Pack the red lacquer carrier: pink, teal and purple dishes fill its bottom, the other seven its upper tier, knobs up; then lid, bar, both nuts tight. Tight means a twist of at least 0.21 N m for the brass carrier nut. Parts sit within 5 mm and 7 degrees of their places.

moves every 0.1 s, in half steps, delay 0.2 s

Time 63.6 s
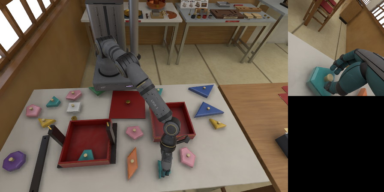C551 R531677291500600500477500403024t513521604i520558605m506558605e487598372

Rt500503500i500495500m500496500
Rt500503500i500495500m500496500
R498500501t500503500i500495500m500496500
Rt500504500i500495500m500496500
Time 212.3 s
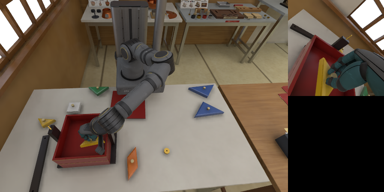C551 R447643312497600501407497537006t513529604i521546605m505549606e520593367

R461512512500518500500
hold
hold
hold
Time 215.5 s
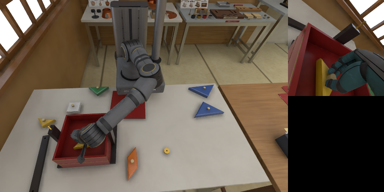C551 R437658314499600506412496548014t512524605i521549605m505552606e512599361

R423472634m500504500
R415482645496504500500i499502500
R411492649497504499500
R410512648496504500500
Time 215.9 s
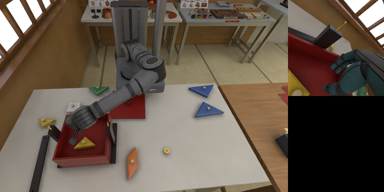C551 R427652332500600505413497549034t512516605i521562605m505563605e515592364

R410532643496506500500
R409558634496506500500
R413576623496506502500e415496478
R421582610498506501500e406504479
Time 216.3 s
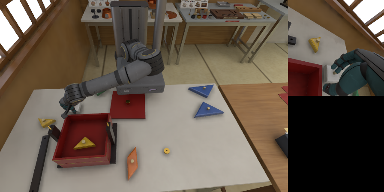C551 R412654356500600502414500551034t512516605i520562605m505563605e507586363

R432578592e409508484
R447562570498504501500e424508490
R462546548e443506495
R479526528
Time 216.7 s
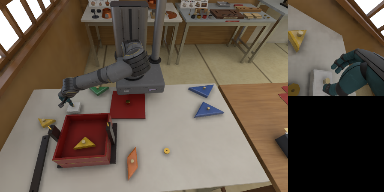C551 R399667373501600501416500554034t512516605i520562605m505563605e492587360

hold
hold
hold
hold
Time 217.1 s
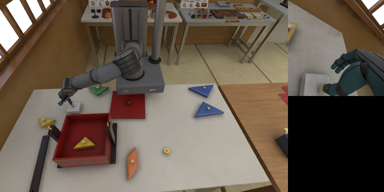C551 R396672378500600500416500555034t512516605i520562605m505563605e488587360

R500500500
hold
R500502500
hold
hold
R500500500
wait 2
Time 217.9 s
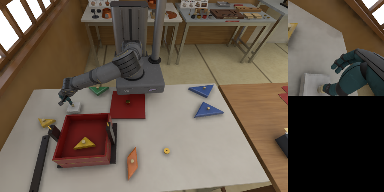C551 R396672378500600500416500555034t512516605i520562605m505563605e487587360

R512490498
R523486496
R528492496
R525506495
hold
R508508498
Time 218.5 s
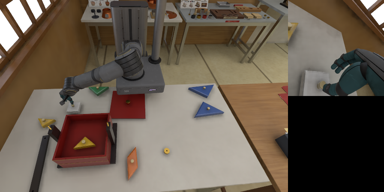C551 R399671378500600500416500555034t512516605i520562605m505563605e491586361

hold
hold
hold
R500520500t501504500i500498500m500497500
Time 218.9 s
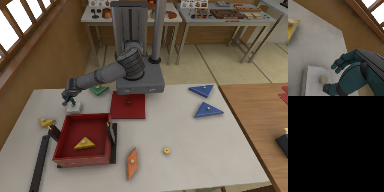C551 R400672378500600500416500555034t512516605i520562605m505563605e492586360

R502536499t501506500i500496500m500495500
R502542499i500496500m500495500
R499534498t500505500i500496500m500495500
R499520498t500504500i500496500m500495500
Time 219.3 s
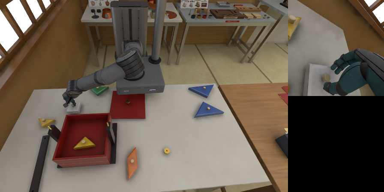C551 R401676378500600500416500555027t513520605i520560605m505559605e491588360

R499510498t500504500i500496500m500495500
Rt500504500i500495500m500495500
Rt500504500i500495500m500495500
Rt500504500i500495500m500495500
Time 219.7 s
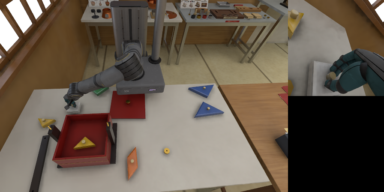C551 R400679377500600500416500555016t513525605i520554605m505553605e490590359

Rt500505500i500495500m500494500
Rt499500500i500495500m500494500
Rt500502499i500499499m500499499
Rt500507498i499498499m500498498
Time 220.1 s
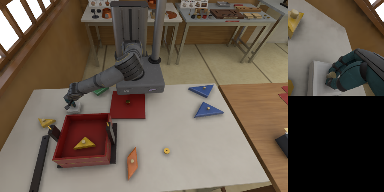C551 R400679377500600500416500555009t513527605i520549606m505547606e490590359

R500500500t501509497
hold
Rt500506498i500497499
R500496500i500496499
R500492500
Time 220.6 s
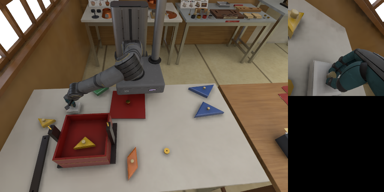C551 R401679377500600500416500555008t513529604i520550606m506548605e490590359

R500478500
R500458500
R503436494500498500500
R511418483500492500500
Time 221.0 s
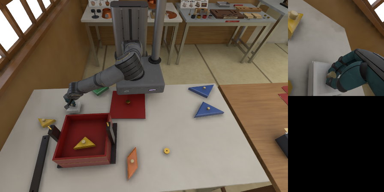C551 R401677378500600500416500555008t513529604i520550606m506548605e490589359

R520400466500482500500t501507499m499497499
R532382446501472502500t501508498i499496498
R543374429501464502500i499495498m500496498
R551376415501458502500e585454551
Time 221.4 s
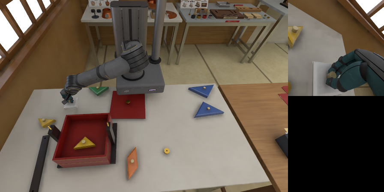C551 R402664374500600500413500549007t513529604i520550606m505547605e496583362

R558398398503454501500e577468549
R565432378501450502500
R570466361501448502500
R571492351501446502500
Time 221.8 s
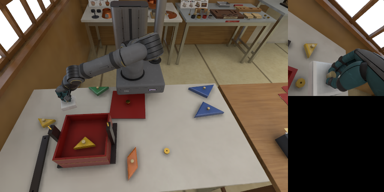C551 R412644357498600500403498524007t513529604i520550605m506547605e512574372

R566508354501448502500
R554518365501452502500
R539520388498460501500
R522518415497470499500
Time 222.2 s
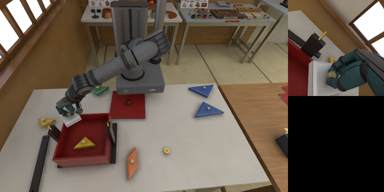C551 R423643333497600501400497494007t513529604i520550605m506547605e516574374

R510514444497480499500
hold
hold
hold
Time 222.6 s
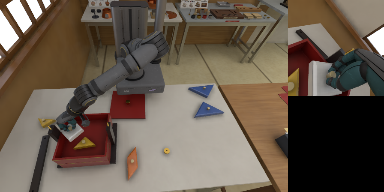C551 R426646322497600500402497481007t513529604i520550605m506547605e514575373

Rt502508497m499498499
hold
R498502501
R498512501500504496500
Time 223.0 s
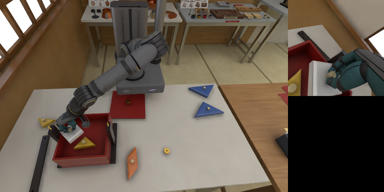C551 R426646322497600499402497480006t513529604i520550605m505547605e514575373

R497526504499506494500
R495536503499506494500
R492538502
R493538499
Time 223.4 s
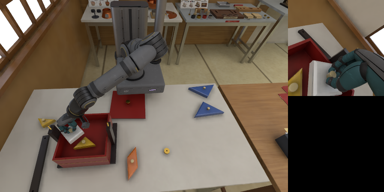C551 R426649322499600499402499482006t514529604i520550605m505547605e513575372

R496536500
R497538499
R498540501
R500536500t501507498i498493498
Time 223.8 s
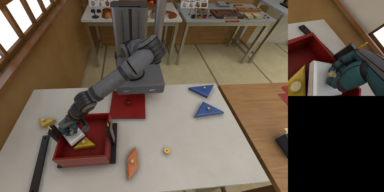C551 R425656322500600499401500483006t514530604i520550605m505547605e511578369

R500532500
R500520500
hold
hold
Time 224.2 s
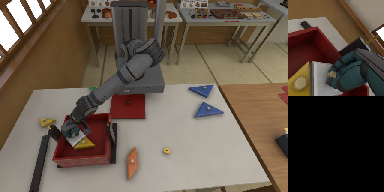C551 R425662322500600499401500483006t513529604i520550605m505546605e510580367

hold
R499502498500502500500t501504499i500497499m500499500
R499502498500504500500t500499500i500499500m500499500
Ri500501500m500501500
R500496500500504500500t500498500i500502500m500502500
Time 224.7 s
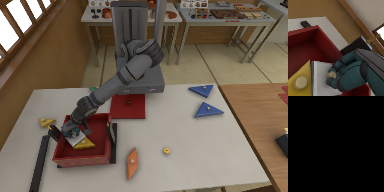C551 R425662322500600498401499484007t513528604i520549605m505546605e510580367

R501480502t500498500i500503500m500503500
R500460509t500497500i500503500m500504500
R500450534500506500500t500492500i500509500m500512500e519476522
R493454563502508499500t500491500i500511500m500513500
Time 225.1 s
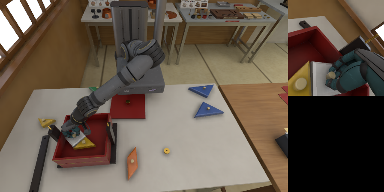C551 R425659322500600498401499486013t513526604i520553606m505549605e511580368

R463462575502512499500i500508500
R428472572502512499500m501505500
R386484563502512499500
R362498555502512499500
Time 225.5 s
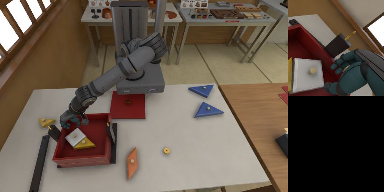C551 R421653333500600499400500491032t512517604i520562606m505562605e510574371

R349518553501512502500
R348540551501512502500
R354562550501510502500
R361576547500510500500
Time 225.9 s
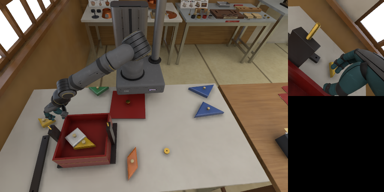C551 R401653341500600500400500497033t512517604i520563606m506563605e497573368

R375578543500510500500
R392574536498508501500
R420558528498506501500
R443542520498504501500
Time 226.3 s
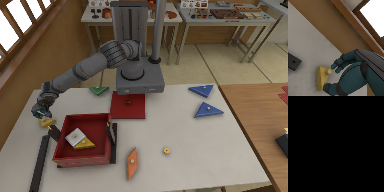C551 R376666349500600501400500503033t512517604i520563606m506563605e470583365

R467524511
R484512504
hold
hold
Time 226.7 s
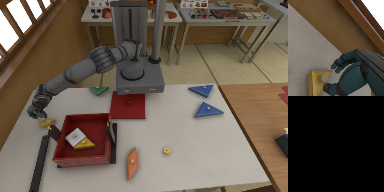C551 R369672352500600500400500505033t512517604i520563606m506563605e463588365

hold
R502518499t500503500i500496500m500498500
R502536499t500505500i500494500m500496500
R500542500m500496500
R499534498t500504500i500494499m500496500
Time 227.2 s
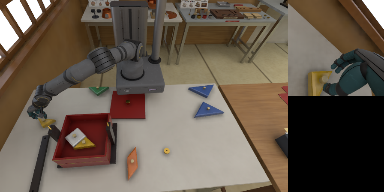C551 R369674352500600500400500505031t513518604i520561606m506562605e462589365

R499520498t500504500i500494499m500496500
Rt500504500i500495500m500496500
R500504500t500504500i500496500m500496500
Rt500504500i500496500m500496500
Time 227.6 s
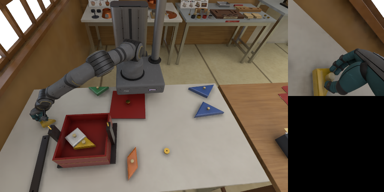C551 R368679352500600500400500505019t513523604i520553605m506556605e461592365

Rt500504500i500495500m500496500
Rt500504500i500496500m500496500
Rt500499500i500501500m500496500
Rm500495501
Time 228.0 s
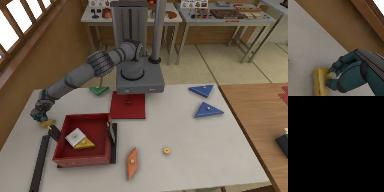C551 R368679352500600500400500505011t513527605i520549606m506552605e461592365

hold
Rm500495500
Rt500505499i499498500m500499499
Rt501509498i499496499m499498498
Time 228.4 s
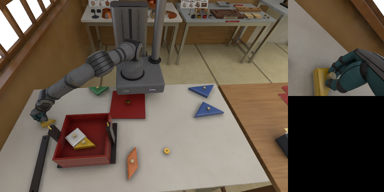C551 R368679352500600500400500505011t513525605i520550605m506547606e461592365

Rt501511498i499495499m499498498
Rt500507498m500497498
Rt500505499i500497499
Rm500498499
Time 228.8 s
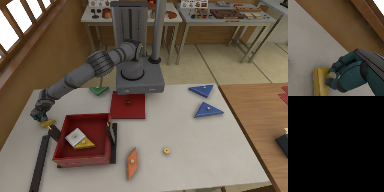C551 R368679352500600500400500505007t513528604i520549605m505546605e461592365

hold
Ri499497499
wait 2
R500494500e507504496
R500488500e509502495
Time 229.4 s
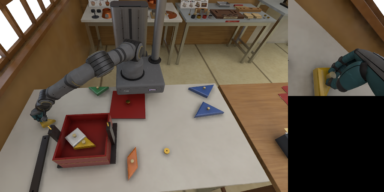C551 R368679352500600500400500505007t513528605i520549605m505546605e461592365

R502468499e512488498
R503448496e514472504
R504424491500492500500e516452512
R509408479500480500500
